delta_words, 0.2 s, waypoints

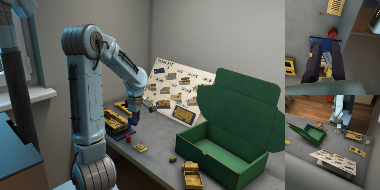R -25 533 913, 0 100 0, -42 0 -91, 19. Camera 663, 1 41 91, 100 -1 0

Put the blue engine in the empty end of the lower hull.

R left 31 up 2 away 35 cw 8 close 3
